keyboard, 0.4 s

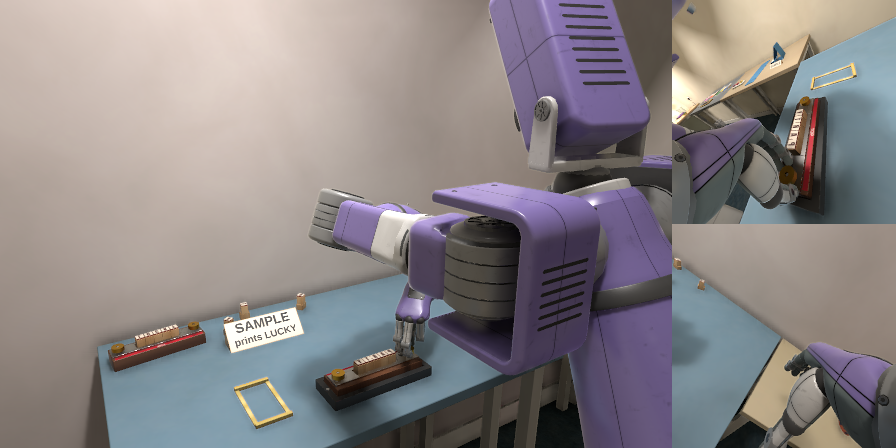R 457 377 1091, 0 100 0, -49 0 87, 96, tips 15 -12 123, 21 106 124, 4 106 125, -13 107 122. L 142 506 863, 0 100 0, 40 0 91, 26, tips 15 -24 124, 24 -65 126, 7 -66 125, -10 -43 56. Base. Camera 561, 0 27 96, 100 1 0

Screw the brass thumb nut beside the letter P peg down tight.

L> r4 q4 z5 thumb 0 -2 0 index -1 -2 0 middle 0 -1 0 ring 0 1 7
